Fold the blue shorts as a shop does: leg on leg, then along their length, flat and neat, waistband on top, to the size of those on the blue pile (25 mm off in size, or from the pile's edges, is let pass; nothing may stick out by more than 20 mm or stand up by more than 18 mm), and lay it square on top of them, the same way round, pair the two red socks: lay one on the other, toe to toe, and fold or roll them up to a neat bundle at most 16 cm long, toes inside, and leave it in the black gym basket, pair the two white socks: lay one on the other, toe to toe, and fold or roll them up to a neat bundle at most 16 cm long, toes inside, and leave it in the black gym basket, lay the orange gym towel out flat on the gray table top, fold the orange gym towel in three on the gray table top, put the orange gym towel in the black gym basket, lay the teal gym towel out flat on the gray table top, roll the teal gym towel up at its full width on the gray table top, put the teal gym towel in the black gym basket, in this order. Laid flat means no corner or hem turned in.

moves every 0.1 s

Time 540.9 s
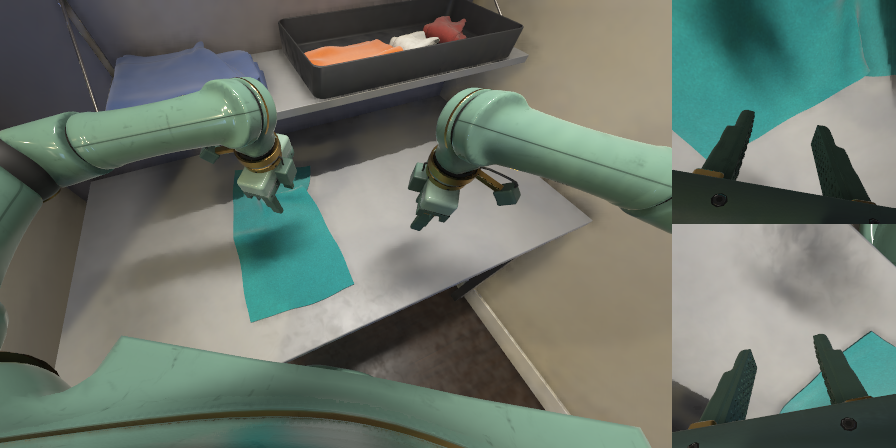C556 R540599316498599514469513406050e606552278 L471600329506598518530481593050e398553301 E509556

B482481562
B480479568
B479478572
B478477574
B478477573
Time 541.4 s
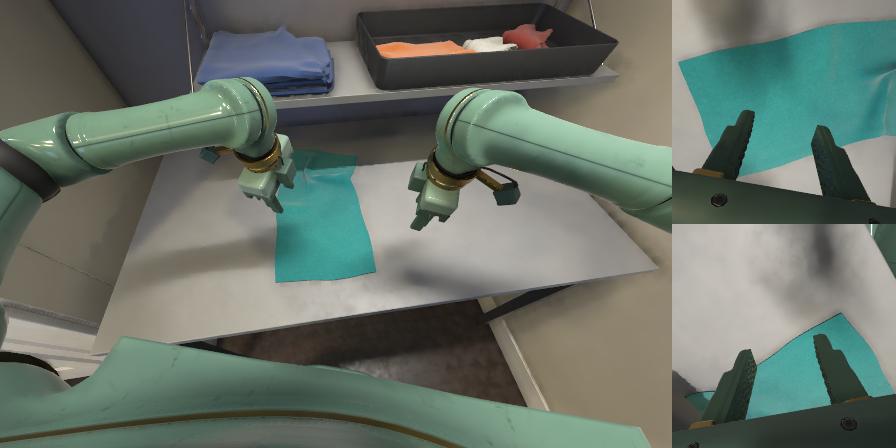C556 R540599316498599514469513406050e606552278 L471600329506598518530481593050e398553301 E509556

B479478571
B481480565
B483482557
B485485548
B489489537
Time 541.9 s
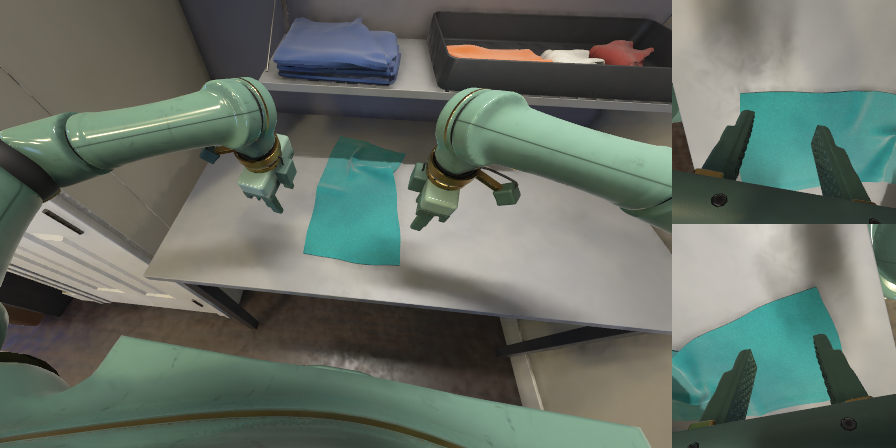C556 R539599316498599514469513406050e605552279 L471600329506598518530481593050e397554301 E509556

L500500500 B492493526
B496497512
hold
hold
E497500
